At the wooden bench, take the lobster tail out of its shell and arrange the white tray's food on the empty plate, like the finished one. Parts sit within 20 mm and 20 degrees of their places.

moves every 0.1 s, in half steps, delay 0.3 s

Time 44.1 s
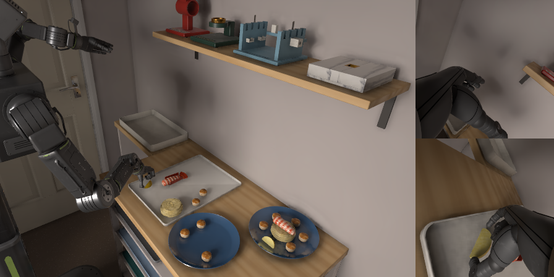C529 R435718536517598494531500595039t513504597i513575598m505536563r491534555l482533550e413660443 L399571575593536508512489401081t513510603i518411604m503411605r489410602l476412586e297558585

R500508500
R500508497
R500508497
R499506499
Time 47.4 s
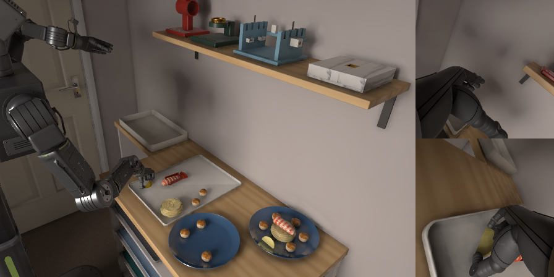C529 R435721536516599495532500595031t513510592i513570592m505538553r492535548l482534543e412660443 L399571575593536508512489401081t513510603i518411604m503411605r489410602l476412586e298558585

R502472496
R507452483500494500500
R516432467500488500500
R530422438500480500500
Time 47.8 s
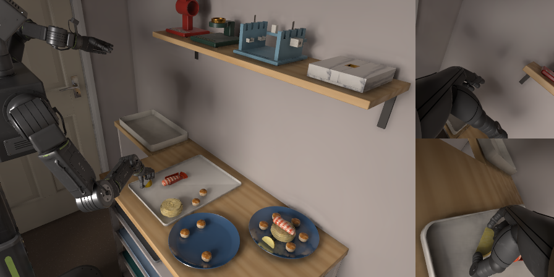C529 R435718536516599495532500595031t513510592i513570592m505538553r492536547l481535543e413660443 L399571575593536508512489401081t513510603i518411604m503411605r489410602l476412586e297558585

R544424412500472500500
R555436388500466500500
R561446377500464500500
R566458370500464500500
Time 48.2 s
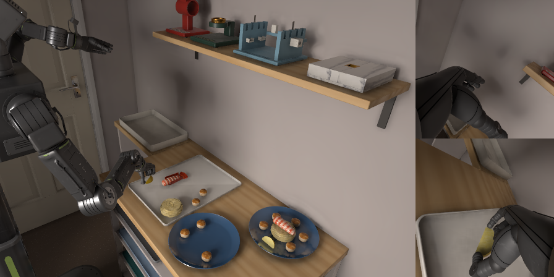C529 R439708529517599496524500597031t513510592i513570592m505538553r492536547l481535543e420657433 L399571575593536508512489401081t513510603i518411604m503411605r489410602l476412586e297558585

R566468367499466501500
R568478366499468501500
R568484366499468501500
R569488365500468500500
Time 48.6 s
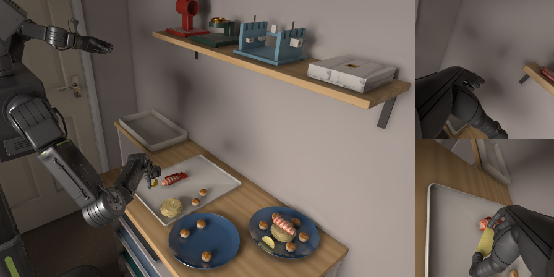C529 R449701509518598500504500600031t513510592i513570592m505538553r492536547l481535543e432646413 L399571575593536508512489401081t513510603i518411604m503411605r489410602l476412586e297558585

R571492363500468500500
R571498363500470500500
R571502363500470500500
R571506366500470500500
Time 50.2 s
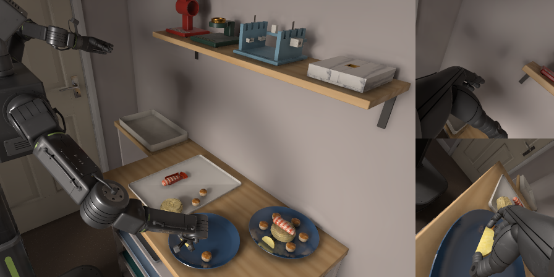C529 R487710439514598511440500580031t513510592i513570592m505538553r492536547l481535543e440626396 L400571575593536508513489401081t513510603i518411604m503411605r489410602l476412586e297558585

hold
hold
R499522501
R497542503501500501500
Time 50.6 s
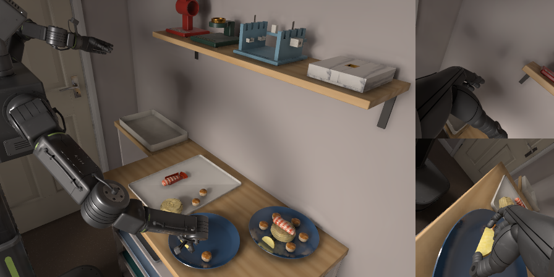C529 R487711438514598510439501579031t513510592i513570592m505538553r492536547l481535543e440626396 L399571575593536508512489401081t513510603i518411604m503411605r489410602l476412586e297558585

R497552503
R497546503
R496530501
R497516500t500508498i501490498
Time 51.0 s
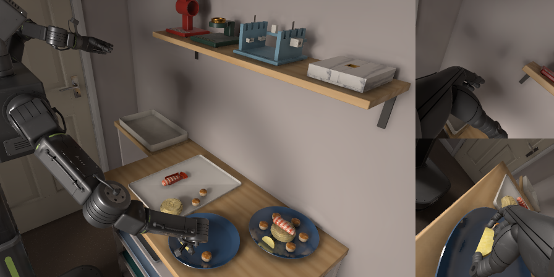C529 R487716439513599511439500579031t513510592i513570592m505538553r492536547l481535543e440630400 L399571575593536508513489401081t513510603i518411604m503411605r489410602l476412586e297558585

R496504498t500503500i500497500
R497496500t500499500i500500501
R497492500t500498500i500502502
R497492500t500497501i500503503
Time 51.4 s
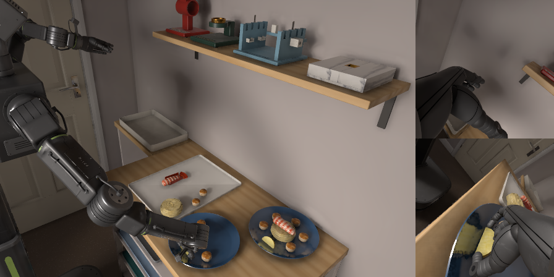C529 R487720439513599511439500579031t513510592i513570592m505538553r492536547l481535543e440633404 L399571575593536508512489401081t513510603i518411604m503411605r489410602l476412586e297558585

Rt499495503i500505505m500500502r500500501l500500501
Rt500495504m500499505r500499503l500499503
R497496497i500501501m500498506l501497504
Rt500499502m500499506r500499505l500499503
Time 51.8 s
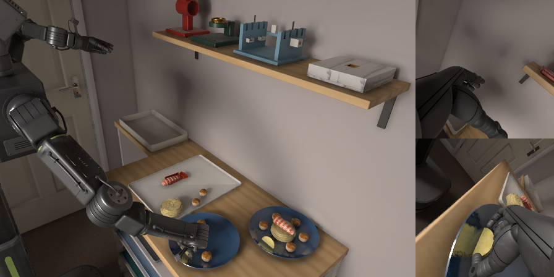C529 R486719439513599511439500579036t513507593i513574596m505538553r492536547l481535543e440632403 L399571575593536508512489401081t513510603i518411604m503411605r489410602l476412586e297558585

Rm500500504
Rm500501503r500500503l500500501
Rl501500501
Rr500500502l501500501
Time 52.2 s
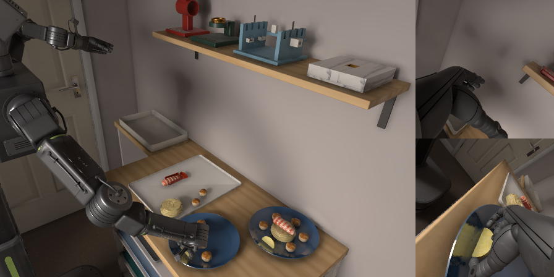C529 R486719439513599511439500579039t513504596i513575597m505536560r492534552l481533547e440632402 L399571575593536508512489401081t513510603i518411604m503411605r489410602l476412586e297558585

R497498503l500500501
Rl500500501
Rr500500501l500500501
R496498501l500500501
Rl500500501
hold
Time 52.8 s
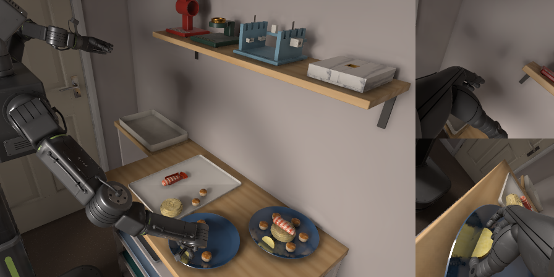C529 R486719439513599511439500579039t513504597i513575597m505537562r492534555l482533548e440632402 L399571575593536508512489401081t513510603i518411604m503411605r489410602l476412586e297558585

hold
R499474501l501500501
R498448504e505460463
R500422524503512497500
R500410548504524496500
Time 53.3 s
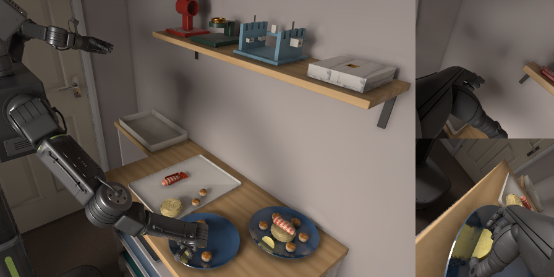C529 R486719439513599511439500579039t513504597i513575597m505537562r492534555l482533549e439631402 L399571575593536508512489401081t513510603i518411604m503411605r489410602l476412586e297558585

R499414579507536496500
R500424602509544495500
R502440622509548492500
R505454633509550492500
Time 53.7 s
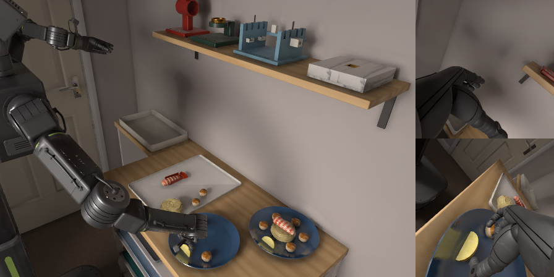C529 R487707443516598510445500583039t513504597i513575597m505537562r492534555l482533550e440622393 L400571575593536508512489401081t513510603i518411604m503411605r489410602l476412586e297558585

R505464643509550489500
R507472648509550489500
R508478652509550489500
R508482655509550489500
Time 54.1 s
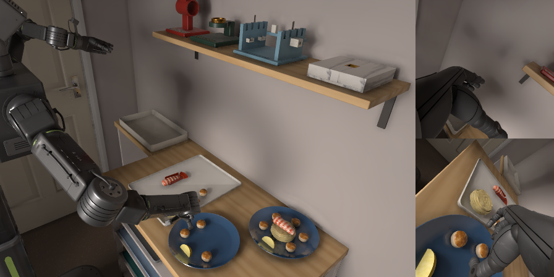C529 R487699462522597508468499595039t513504597i513575597m505537562r492534555l482533550e441620393 L399571575593536508513489401081t513510603i518411604m503411605r489410602l476412586e298558585

R508488655508550488500
R509492653508550485500
R512498645505552485500
R514502638505552485500
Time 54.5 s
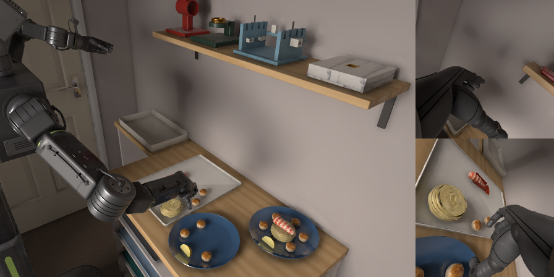C529 R489696485528596505494497600039t513504597i513575597m505537562r492534555l482533550e445626403 L399571575593536508513489401081t513510603i518411604m503411605r489410602l476412586e298558585

R515510627504552486500
R515516615501552486500
R517522593501550486500
R513526569499544487500
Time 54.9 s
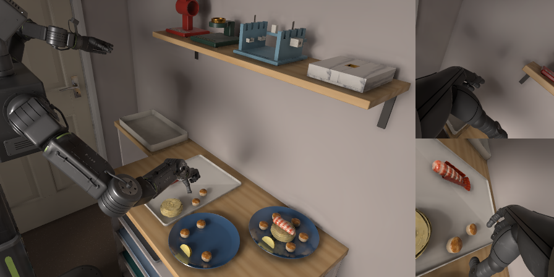C529 R491696507535594499520494598039t513504597i513575597m505537562r492534555l482533550e442639422 L399571575593536508513489401081t513510603i518411604m503411605r489410602l476412586e297558585

R508522541499532490500
hold
hold
hold
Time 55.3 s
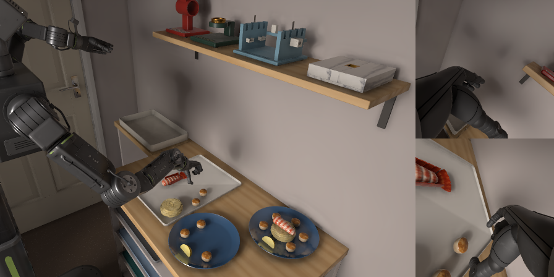C529 R494699521539591490544491589039t513504597i513575597m505537562r492534555l482533550e435647439 L399571575593536508513489401081t513510603i518411604m503411605r489410602l476412586e297558585

hold
hold
hold
hold
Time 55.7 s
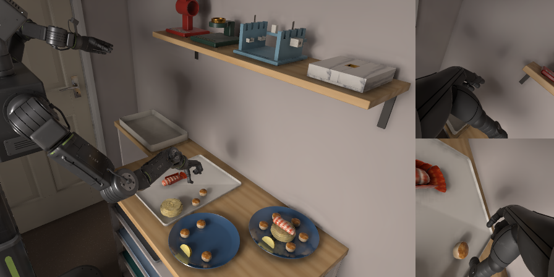C529 R494700523540591487548491587039t513504597i513575597m505537562r492534555l482533550e434648441 L399571575593536508512489401081t513510603i518411604m503411605r489410602l476412586e297558585

R500498497
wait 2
Ri500501501
Rt500497504i499504505
Rt501492507i499509507
Rt502488506i500510505
Rt501489503i501508502
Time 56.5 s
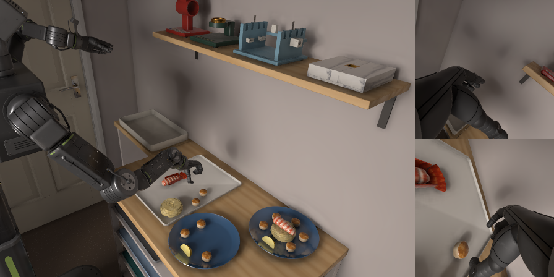C529 R494700523541590487548491587041t513503597i512577599m505537562r492534555l482533550e434648441 L399571575593536508512489401081t513510603i518411604m503411605r489410602l476412586e297558585

Rt499494500i501505500
Rt499497500
hold
hold
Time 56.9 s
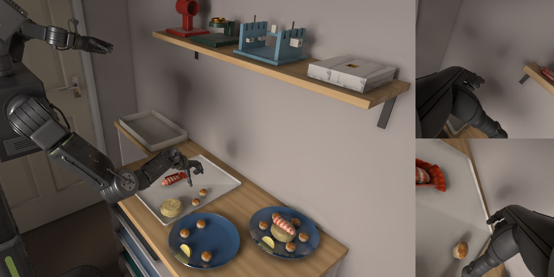C529 R494700523541590487549491587060t514491604i513589604m505537562r492534555l482533550e434648441 L399571575593536508512489401081t513510603i518411604m503411605r489410602l476412586e297558585

R510522493t500511501i500495501
R520548490499500501500t500516502i500489502
R532570487t500515501i500489501
R533578486t500505500
R529570487t500503500i500495500
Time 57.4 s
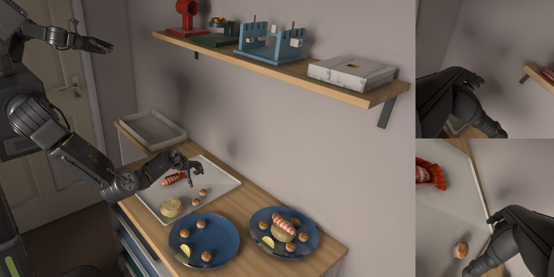C529 R496703522540591487549491587049t513498605i513584605m505537562r492534555l482533550e434648442 L399571575593536508512489401081t513510603i518411604m503411605r489410602l476412586e297558585

R523554490t500506500i500495500
R513532491t500505500i500494500
Rt500503500i500495500
R502504496t500502500i500495500
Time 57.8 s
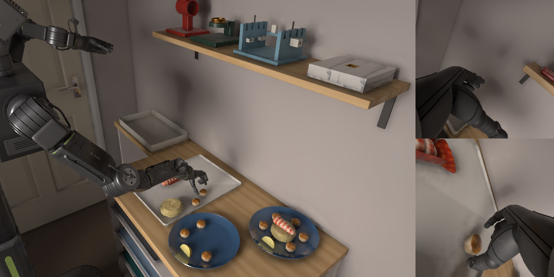C529 R501715521540591486549492587037t513506605i513575605m505537562r492534555l482533550e434647449 L399571575593536508513489401081t513510603i518411604m503411605r489410602l476412586e297558585

Ri500495500
Rt500502500i500495500
Rt500503500i500495500
Rt500504500i500495500
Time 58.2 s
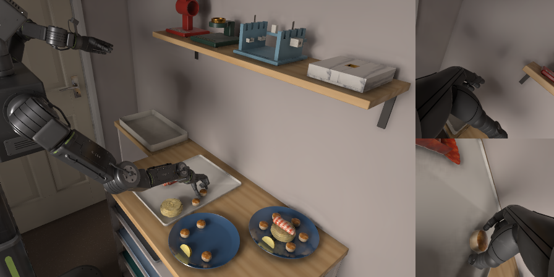C529 R502717520540591486549492587030t513510605i513568605m505537562r492534555l482533550e434647451 L399571575593536508512489401081t513510603i518411604m503411605r489410602l476412586e297558585

Ri500495500
Rt500504500i500495500
Rt500505500i500495500
Ri500495500
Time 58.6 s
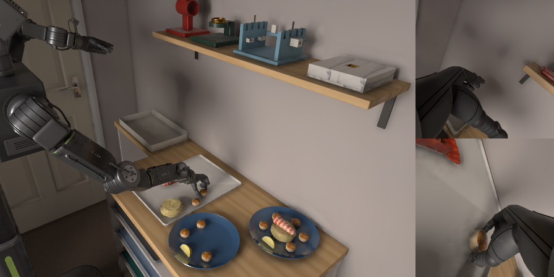C529 R502717520540591486549492587023t513514605i513562605m505537562r492534555l482533550e434647451 L399571575593536508512489401081t513510603i518411604m503411605r489410602l476412586e297558585

Rt500502499i500497499
Rt500506499i501494499m500500498r500500498l500500498
Rm500500497
R499494499t500507499i501494499r500500497l500500498
R499476499t500507499i500494499m500500497l500500498
R500454492r500500498
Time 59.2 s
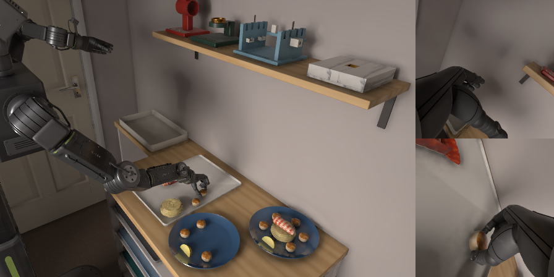C529 R502717520540591486549492587020t513516605i513559605m505537561r492534554l482533549e434647451 L399571575593536508512489401081t513510603i518411604m503411605r489410602l476412586e297558585

R507426475m500500497r500500498l500500498
R512410451500496500500
R519412423500494500500
R525424399501490501500r500501499l500501499
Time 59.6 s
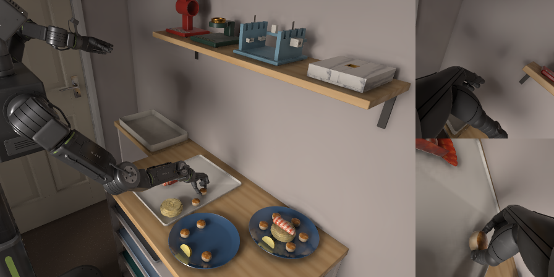C529 R502713520540591486549492587019t513516605i513559605m506537558r492534552l482533547e435647446 L399571575593536508512489401081t513510603i518411604m503411605r489410602l476412586e297558585

R530442384501490501500
R533460376501490501500
R536476370500490500500e521446392
R536488367500490500500e519440402
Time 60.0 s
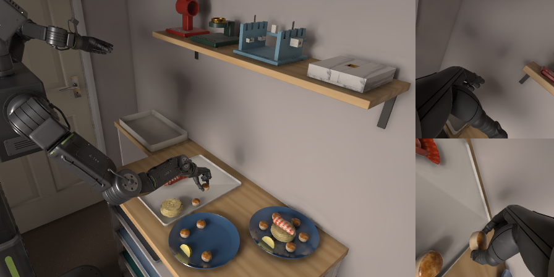C529 R505700508540591488546492588019t513516605i512559605m506537556r492535550l482534545e440643429 L399571575593536508512489401081t513510603i518411604m503411605r489410602l476412586e297559585

R536502367500490500500e514440412
R535512369500490500500e514442426
R533530376500490500500
R530542384500490500500
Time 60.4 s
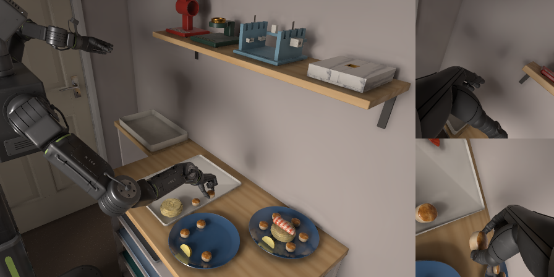C529 R511696489541591490541491591019t513516605i512559605m506537556r492535550l482534545e443634412 L399571575593536508512489401081t513510603i518411604m503411605r489410602l476412586e297558585

R524550411500492500500
R517548439501494499500
R510534467
hold
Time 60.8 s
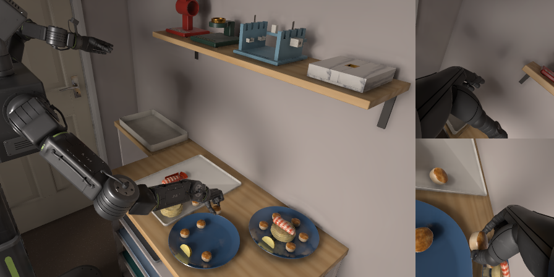C529 R516701470541591493535491593019t513516605i512559605m506537556r492535550l482534545e445627405 L399571575593536508512489401081t513510603i518411604m503411605r489410602l476412586e297558585

hold
hold
hold
hold
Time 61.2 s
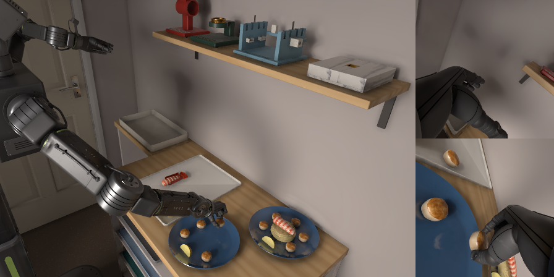C529 R518707464542591494533491594019t513516605i512559605m506537556r492535550l482534545e447625407 L400571575593536508513489401081t513510603i518411604m503411605r489410602l476412586e297558585

R499522501
R500542503497500500500
R498552504
R499548501t501505499i501495499
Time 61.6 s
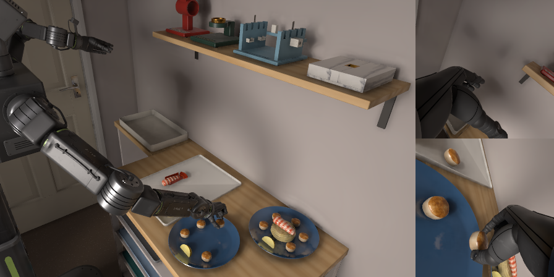C529 R518707464542591494533491594019t513516605i512559605m506537556r492535550l482534545e447625407 L399571575593536508512489401081t513510603i518411604m503411605r489410602l476412586e297558585

R496532498500500500500t500502500i500498500
R497518497t500499500i500501500
R497506497t500499500
Rt500498500i500502500
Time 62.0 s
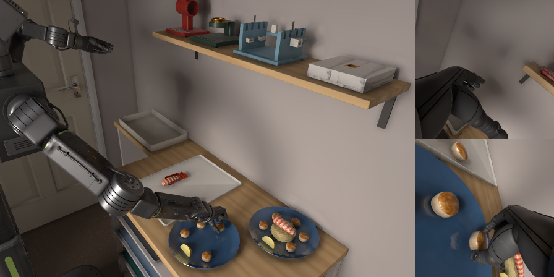C529 R519715464542591493533492594019t513516604i513559605m506537556r492535550l482534545e444632412 L400571575593536508513489401081t513510603i518411604m503411605r489410602l476412586e297558585

Rt500497500i500502500
Rt500495500i500507500m500500501r500500501l500500501
Rt500497500i500506500m500500503r500499502
Rt500499500m500500505r500498503l500500502
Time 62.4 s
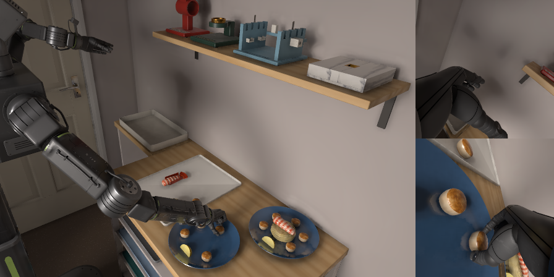C529 R519716464542591493533492594022t513514605i512561605m505537556r492535550l482534545e443634413 L399571575593536508512489401081t513510603i518411604m503411605r489410602l476412586e297558585

hold
Rm500500503r500499502
Rr500501503l500499503
Rm500500501r500501502
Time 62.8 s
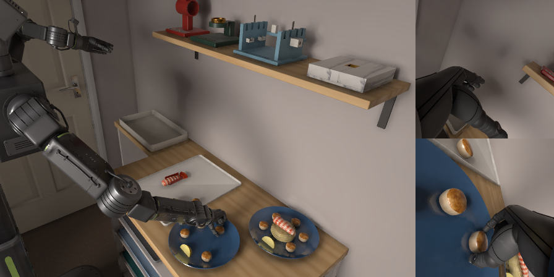C529 R519716464542591493533492594028t513511605i512567605m505537560r492534552l482534547e443634413 L399571575593536508512489401081t513510603i518411604m503411605r489410602l476412586e297558585

hold
hold
hold
Rl501500500
